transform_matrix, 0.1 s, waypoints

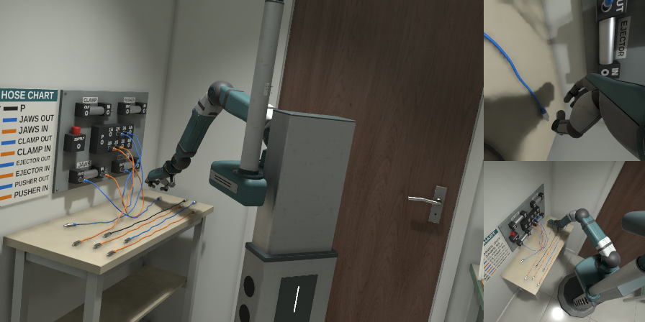R 742 125 55, 48 -36 -80, 67 74 7, 12, tips 18 28 107, 18 66 108, 6 44 74. Base. Camera -1212 879 602, 85 -50 -18, -48 -86 15
matrix: -0.569 0.670 0.477 0.742 0.572 0.739 -0.356 0.125 -0.591 0.070 -0.804 0.055; gripper: 0.012; thumb: 0.018 0.028 0.107; index: 0.018 0.066 0.108; middle: 0.006 0.044 0.074
base: 0.000 0.000 0.000

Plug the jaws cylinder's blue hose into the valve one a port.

matrix: -0.570 0.669 0.476 0.750 0.571 0.740 -0.356 0.116 -0.591 0.069 -0.804 0.037; index: 0.018 0.067 0.107; middle: 0.006 0.044 0.075
base: 0.000 0.000 0.001
